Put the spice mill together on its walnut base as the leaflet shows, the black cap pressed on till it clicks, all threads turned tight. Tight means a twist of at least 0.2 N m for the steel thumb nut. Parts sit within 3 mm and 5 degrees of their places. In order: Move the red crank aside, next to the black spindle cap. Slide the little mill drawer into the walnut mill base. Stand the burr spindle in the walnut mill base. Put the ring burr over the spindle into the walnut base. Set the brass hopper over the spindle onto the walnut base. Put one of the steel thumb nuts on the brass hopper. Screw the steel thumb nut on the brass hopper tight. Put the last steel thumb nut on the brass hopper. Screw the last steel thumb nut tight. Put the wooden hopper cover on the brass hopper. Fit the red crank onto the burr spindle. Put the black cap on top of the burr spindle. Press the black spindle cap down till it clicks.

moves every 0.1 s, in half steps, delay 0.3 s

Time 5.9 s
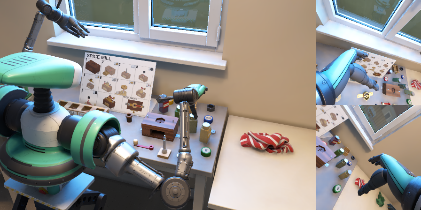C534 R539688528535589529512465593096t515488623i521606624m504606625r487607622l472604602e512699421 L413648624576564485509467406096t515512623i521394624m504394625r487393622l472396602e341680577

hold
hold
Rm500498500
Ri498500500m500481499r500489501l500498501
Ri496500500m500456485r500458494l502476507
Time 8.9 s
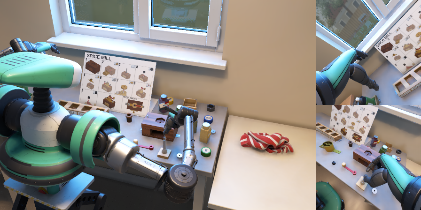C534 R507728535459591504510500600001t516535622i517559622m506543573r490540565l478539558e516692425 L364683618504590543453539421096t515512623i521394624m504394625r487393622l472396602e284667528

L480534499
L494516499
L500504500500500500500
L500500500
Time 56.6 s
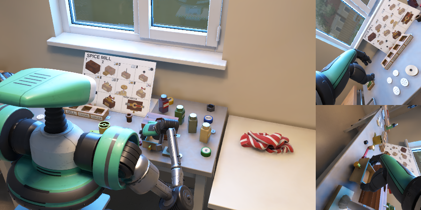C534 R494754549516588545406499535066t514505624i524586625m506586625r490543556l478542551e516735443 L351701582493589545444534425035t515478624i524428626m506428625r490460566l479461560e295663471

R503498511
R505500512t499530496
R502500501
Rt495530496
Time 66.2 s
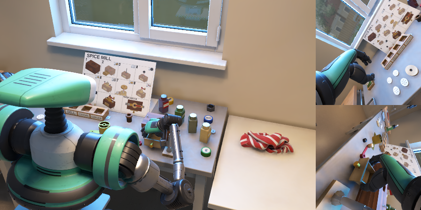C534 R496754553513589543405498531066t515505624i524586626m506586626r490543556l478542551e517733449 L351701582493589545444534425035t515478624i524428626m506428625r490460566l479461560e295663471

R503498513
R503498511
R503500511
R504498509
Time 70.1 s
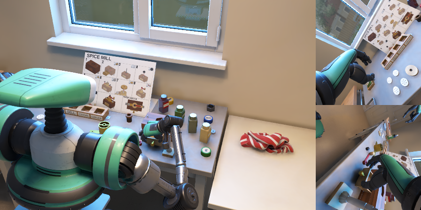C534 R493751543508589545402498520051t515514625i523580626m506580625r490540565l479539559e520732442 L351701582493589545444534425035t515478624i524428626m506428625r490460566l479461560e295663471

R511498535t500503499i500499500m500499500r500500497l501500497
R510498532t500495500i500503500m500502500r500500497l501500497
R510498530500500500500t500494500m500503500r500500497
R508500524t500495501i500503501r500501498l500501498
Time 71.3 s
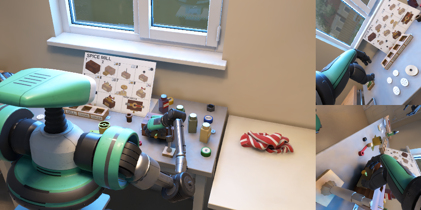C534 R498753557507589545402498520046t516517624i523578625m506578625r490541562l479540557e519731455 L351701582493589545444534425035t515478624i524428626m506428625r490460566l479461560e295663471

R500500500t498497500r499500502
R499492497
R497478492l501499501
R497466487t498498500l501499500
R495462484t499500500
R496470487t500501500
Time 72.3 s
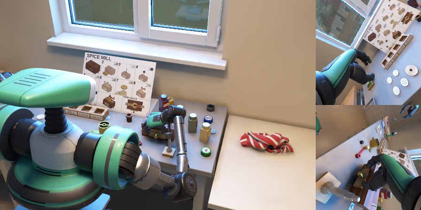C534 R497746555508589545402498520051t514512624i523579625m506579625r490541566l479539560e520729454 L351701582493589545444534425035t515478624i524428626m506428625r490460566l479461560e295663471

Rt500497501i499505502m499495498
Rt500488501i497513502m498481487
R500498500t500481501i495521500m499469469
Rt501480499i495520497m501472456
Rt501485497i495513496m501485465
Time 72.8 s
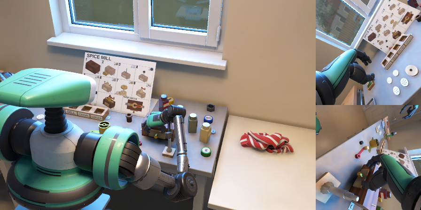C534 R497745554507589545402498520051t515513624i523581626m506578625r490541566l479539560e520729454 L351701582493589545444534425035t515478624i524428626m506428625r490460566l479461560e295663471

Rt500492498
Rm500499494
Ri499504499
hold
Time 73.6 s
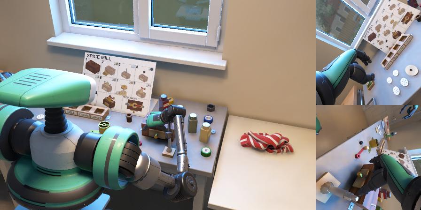C534 R497745554507589545402498520071t515488623i515605624m506543575r490541566l479539560e520729454 L351701582493589545444534425035t515478624i524428626m506428625r490460566l479461560e295663471

R509420491491526504500t500512500i500487500
R514420487485540508500t500510500i500489500
R516432481480550512500t500512500i500488500
R519450481478556516500t500513500i500488500
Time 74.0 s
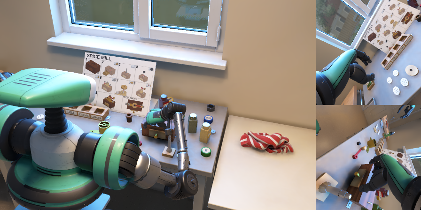C534 R497741554508590544402498521057t515498625i515597625m506543574r490541566l479539560e522727456 L351701582493589545444534425035t515478624i524428626m506428625r490460566l479461560e295663471

R522466480478558520500t500511500i500488500
R523478481478560520500t500509500i500495500
R523486481479558523500t500501500i500495500
R522492480481558524500t500503500e497510489
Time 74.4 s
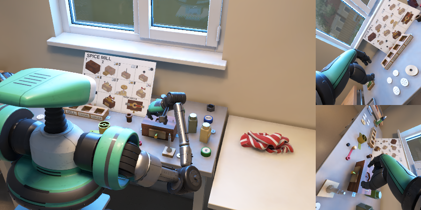C534 R501726550513595528415496553032t515514625i515579625m506543574r490541566l479539560e524724458 L351701582493589545444534425035t515478624i524428626m506428625r490460566l479461560e295663471

R524498479484558528500t500503499i500496499
R524500479485558528500t500501500i500499500
R524504479487556529500t500503499i500497499
R523508478489556530500t501512498i501488498m500500498r500500498l500500498
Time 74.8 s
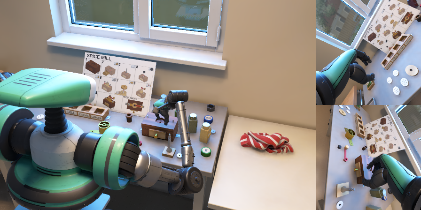C534 R505722546505599510444495583022t515521625i515572625m506543574r490541566l479539560e525724456 L351701582493589545444534425035t515478624i524428626m506428625r490460566l479461560e295663471

R524512476491556531500t500499500i500501500m500501500r500500501l500501500
R524514476494554533500t500497501i499503501l500500501
R524516476496552534500m500500501
R522518480498546530500
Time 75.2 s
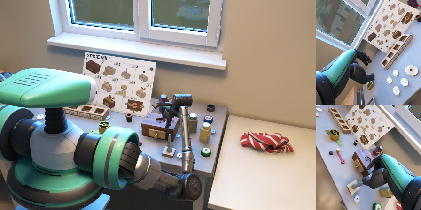C534 R509723542489599503476495597017t515524624i516569625m506543574r490541565l479539559e523727451 L351701582493589545444534425035t515478624i524428626m506428625r490460566l479461560e295663471

R517518484499538524500
R511516488501526516500
R506512492500516509500
R502508496500506504500
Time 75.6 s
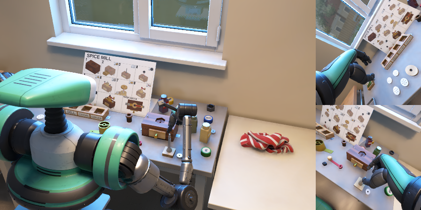C534 R513726537466594508518498598018t515524625i515570625m506544574r490540566l478539560e519733443 L351701582493589545444534425035t515478624i524428626m506428625r490460566l479461560e295663471

hold
hold
hold
R495522502e485510494
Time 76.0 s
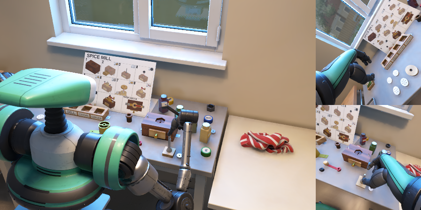C534 R514728535460591513531500595018t515523625i515570625m506543574r490540566l478539560e516736440 L351701582493589545444534425035t515478624i524428626m506428625r490460566l479461560e295663471

R491548504
R492570503
R497576501
R500574500
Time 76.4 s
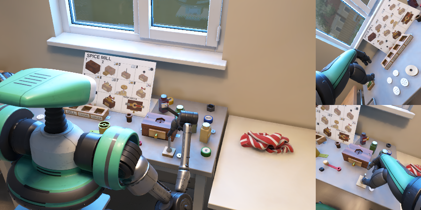C534 R514731535460591513531500595018t515523625i515570625m506543574r490540566l478539560e515737439 L351701582493589545444534425035t515478624i524428626m506428625r490460566l479461560e295663471

R500564500
R500540500
R500518500
hold
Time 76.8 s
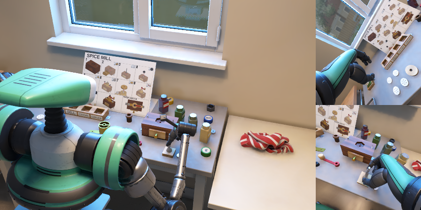C534 R513744536460591513531500595018t515523625i515570625m506543574r490540566l478539560e509740434 L351701582493589545444534425035t515478624i524428626m506428625r490460566l479461560e295663471

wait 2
Rt500506500i500495500
R503500499
Rt500506500i500495500
Rt500505500i500494500
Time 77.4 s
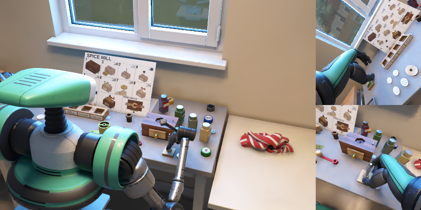C534 R513750536460591513531500595018t515523625i515570625m506543574r490540566l478539560e508741432 L351701582493589545444534425035t515478624i524428626m506428625r490460566l479461560e295663471

Rt500505500i500495500
Rt500505500i501494500
Rt500505500i501494500
Rt500505500i501494500
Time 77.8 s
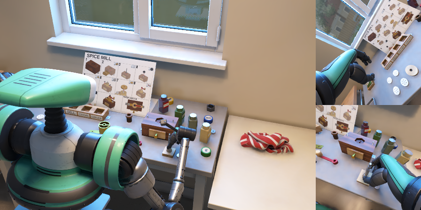C534 R513750536460591513531500595010t515530625i515565626m506543574r490540566l478539560e508741432 L351701582493589545444534425035t515478624i524428626m506428625r490460566l479461560e295663471

Rt500502499i500497499
Rt501511496i502489496m500500499r500500498l501500498
Rt502520492i504480491m500500497r500500497l501500497
Rt503526489i505475488
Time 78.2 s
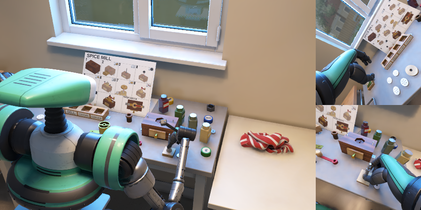C534 R513750536460591513531500595002t515535625i516559626m506543574r490540566l478539560e508741432 L351701582493589545444534425035t515478624i524428626m506428625r490460566l479461560e295663471

R500498500m500500497r500500497l501500497
Rm500500497r500500497
Rt506525490i505476489m500500497l501500497
Rm500500497r500500497
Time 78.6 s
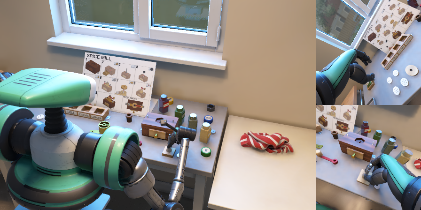C534 R513750536460591513531500595000t514537624i520557626m506543571r490540564l479539558e508741432 L351701582493589545444534425035t515478624i524428626m506428625r490460566l479461560e295663471

Rt506525489m500500497l500500498
hold
Rm500500497r500501497l500501498
R500486500
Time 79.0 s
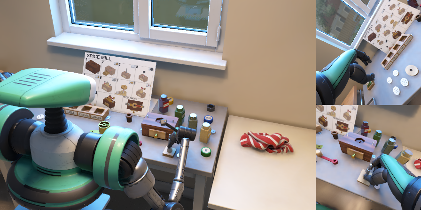C534 R513750536460591513531500595000t514536624i516557625m506544568r490540561l479539555e508741432 L351701582493589545444534425035t515478624i524428626m506428625r490460566l479461560e295663471

R500464500
R497436505501502498500m500501498r500501499l500501499
R494416515501504498500
R489414539500508500500
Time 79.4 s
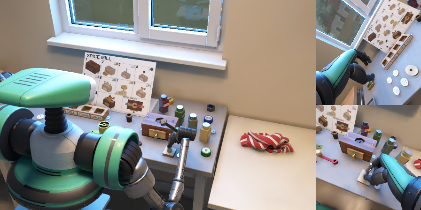C534 R513749536460591513531500595000t515537624i516557625m506544565r490541558l479540552e508741432 L351701582493589545444534425035t515478624i524428626m506428625r490460566l479461560e295663471

R480424569500512500500r500501499l500501499
R475444593500518500500
R469464608500522500500e489482605
R469484608502522501500
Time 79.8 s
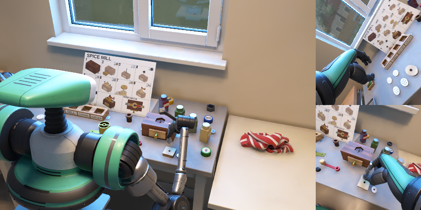C534 R512735539461591514534500594000t515537624i516557625m506545563r490541557l478541551e513738440 L351701582493589545444534425035t515478624i524428626m506428625r490460566l479461560e295663471

R470500602502520501500
R477512585502518501500
R482520565500514500500
R488520541501508498500
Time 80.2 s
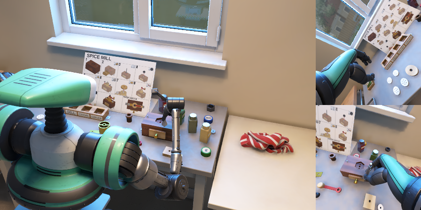C534 R508727557462591518544500590000t515537624i516557625m506545563r490542556l478542551e512734461 L351701582493589545444534425035t515478624i524428626m506428625r490460566l479461560e295663471

R494516520503504499500
R497508505
hold
R501500498
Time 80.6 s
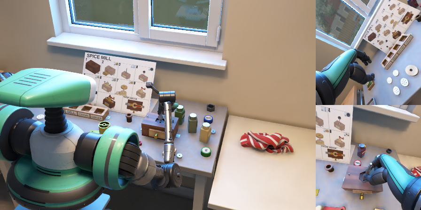C534 R503730574465591522554501584000t515537624i516557625m506545563r490542556l478542551e508731470 L351701582493589545444534425035t515478624i524428626m506428625r490460566l479461560e295663471

hold
hold
hold
R500500500
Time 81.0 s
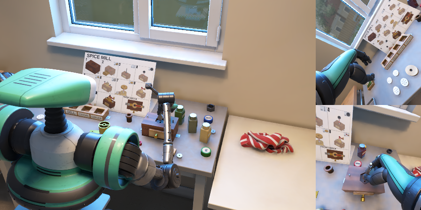C534 R503732574465591524555499584000t515537624i516557625m506545563r490542556l478542551e507732470 L351701582493589545444534425035t515478624i524428626m506428625r490460566l479461560e295663471

R500502500
R502504501
R501506503
R501506503501500498500
R500508500
R501508498
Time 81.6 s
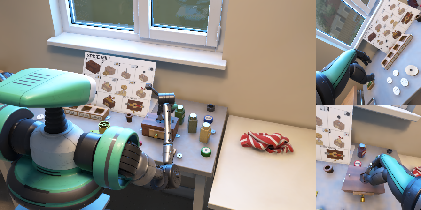C534 R503732574465591524555499584000t515537624i516557625m506545563r490542556l478542551e507732470 L351701582493589545444534425035t515478624i524428626m506428625r490460566l479461560e295663471

R501508498
R500506500
R500506500
R500504500
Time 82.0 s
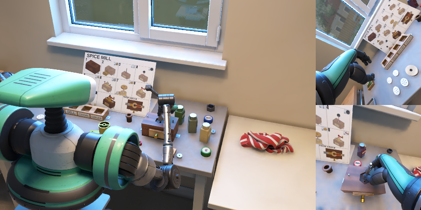C534 R503734575465591524555499584000t515537624i516557625m506545563r490542556l478542551e507733469 L351701582493589545444534425035t515478624i524428626m506428625r490460566l479461560e295663471

R500504500
R500506500
R500508500
R500510500
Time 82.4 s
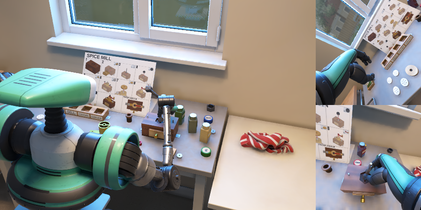C534 R503735575465591524555499584000t515537624i516557625m506545563r490542556l478542551e506733468 L351701582493589545444534425035t515478624i524428626m506428625r490460566l479461560e295663471

R500508500
R501506498
R501504498
R501504498
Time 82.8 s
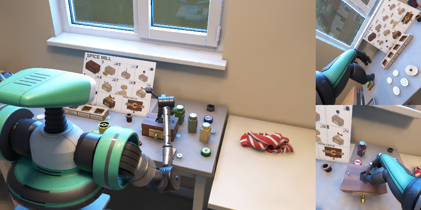C534 R503737575466591524555499584000t515537624i516557625m506545563r490542556l478542551e506734468 L351701582493589545444534425035t515478624i524428626m506428625r490460566l479461560e295663471

R500504500
R500506500
R500500500
hold
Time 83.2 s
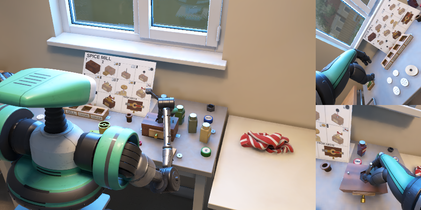C534 R504738575465591524555498584000t515537624i516557625m506545563r490542556l478542551e506734467 L351701582493589545444534425035t515478624i524428626m506428625r490460566l479461560e295663471

hold
hold
hold
hold
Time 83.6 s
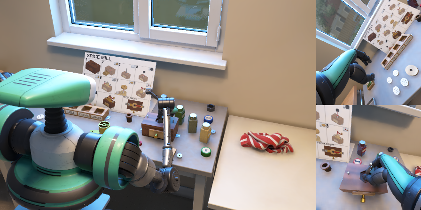C534 R504738575466591524555498584000t515537624i516557625m506545563r490542556l478542551e506734467 L351701582493589545444534425035t515478624i524428626m506428625r490460566l479461560e295663471

Rt505523491i504477490r499501500
Rt502511496i502489496
Rt499500500i499500500r500499500
Rt499499500i499501500r501499500
Rt500499500i500502500
Rt500499500i500502500
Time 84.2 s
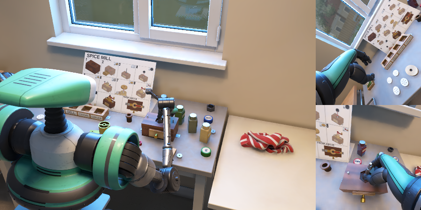C534 R504738575466591524555499584000t516536624i517558626m506545563r490543556l478542551e506734467 L351701582493589545444534425035t515478624i524428626m506428625r490460566l479461560e295663471

Rt500497500i499503500
Rt500491500i499508500m500500502r500498502l500500503
Rm500499507r499499506l500499503
Rm500499505l501498506
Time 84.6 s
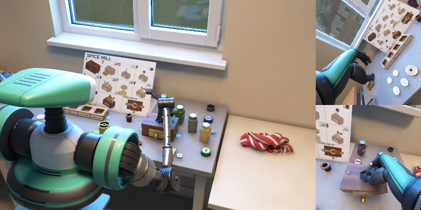C534 R503738575466591524555499584003t515534624i516560626m506545563r491542556l478542550e506734467 L351701582493589545444534425035t515478624i524428626m506428625r490460566l479461560e295663471

Rt500498500m500497505r500500504l500499503
Rm500499504r500500502l501498503
Rr500500502l501499503
R500484500m500500502r500500502
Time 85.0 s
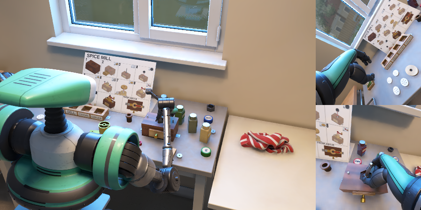C534 R503738575466591524555499584015t515525624i515568626m506544568r490541561l478540555e506734467 L351701582493589545444534425035t515478624i524428626m506428625r490460566l479461560e295663471

R500460500m500501502r500500502l500500502
R500434500r500500502
R498416499l500500501
R498418499m500501501
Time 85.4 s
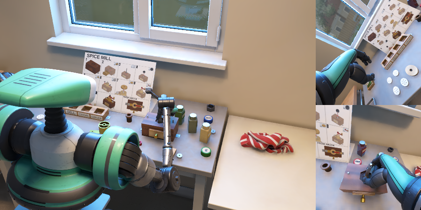C534 R504736575466591524555499584015t515525624i515568626m506542572r490540564l479539558e506734468 L351701582493589545444534425035t515478624i524428626m506428625r490460566l479461560e295663471

R501432498499500497500
R511452492503502490500
R523464482508506480500
R535474471515510467500
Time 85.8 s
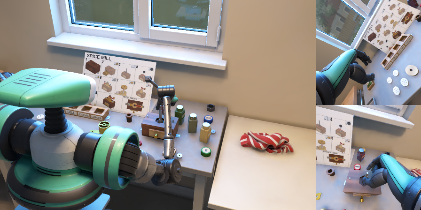C534 R503723575466591524555498584016t515525624i515568626m506543573r490540566l479539559e508729474 L351701582493589545444534425035t515478624i524428626m506428625r490460566l479461560e295663471

R546480463519512458500
R553484458521512455500
R554488456521512455500
R547494461517512462500
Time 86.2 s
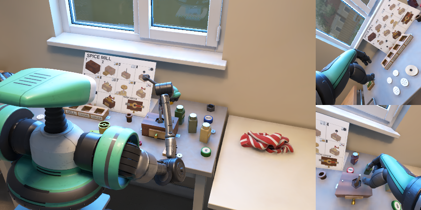C534 R508715572479593530557487581016t515525624i515568626m506544574r490540566l479539560e511727473 L351701582493589545444534425035t515478624i524428626m506428625r490460566l479461560e295663471

R541502469514510469500
R528506481508506480500
R514508489
hold
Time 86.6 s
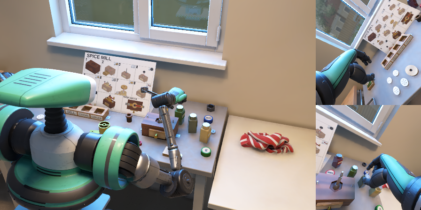C534 R520712563512589544554456572016t515525624i515568626m506544574r490540566l479539560e517730459 L351701582493589545444534425035t515478624i524428626m506428625r490460566l479461560e295663471

R500502500500500500500
R500500500
hold
hold
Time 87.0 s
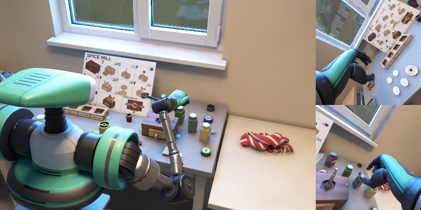C534 R523713562519586547552451570016t515525624i515568626m506544574r490540566l479539560e518731454 L351701582493589545444534425035t515478624i524428626m506428625r490460566l479461560e295663471

hold
B505499500
B512498500
B520497500
B527496501
B535495501
B540494501
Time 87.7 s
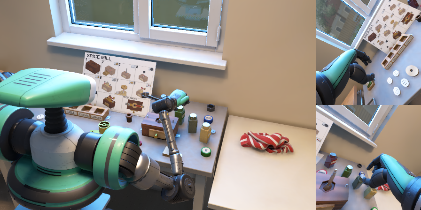C534 R523713562519586547552451570016t515525624i515568626m506544574r490540566l479539560e519731455 L351701582494589545444534425035t515478624i524428626m506428625r490460566l479461560e296663473

B543494500
B544494501
B544494501
B542494501
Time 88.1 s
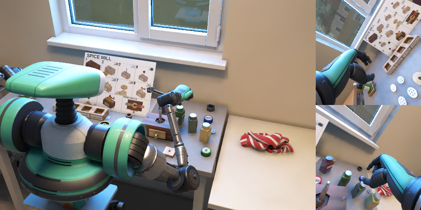C534 R529713573519586547552451570016t515525624i515568626m506544574r490540566l479539560e525731467 L356701593493589545444534425035t515478624i524428626m506428625r490460566l479461560e302663484

B539494500
B535495501
B529496501
B522497501
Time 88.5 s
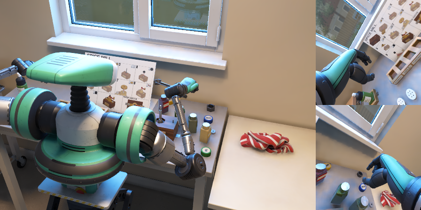C534 R537713592519587546552451570016t515525624i515568626m506544574r490540566l479539560e533731483 L365701611493589545444534424035t515478624i524428626m506428625r490460566l479461560e310663500

B514498500
hold
hold
hold
